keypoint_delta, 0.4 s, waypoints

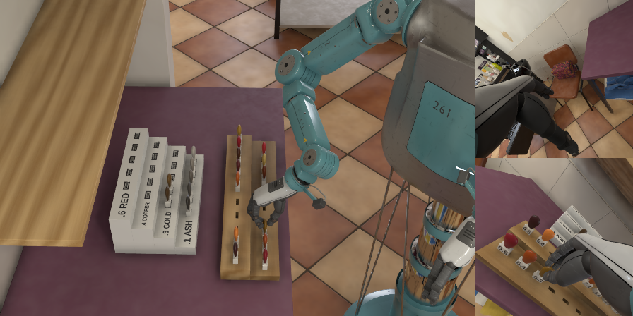R 68 1176 1061, -7 100 0, -100 -7 2, 7, tips 15 36 125, 24 58 126, 6 59 125. L 393 978 740, 0 100 0, 72 0 69, 96, tips 15 12 123, 21 -106 124, 4 -106 125. Base. Camera 1247, 0 67 74, 100 0 0

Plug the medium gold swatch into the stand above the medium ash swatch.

R498481502493499500508500500t502521492i498491496m499492496 L500500500 B500500500
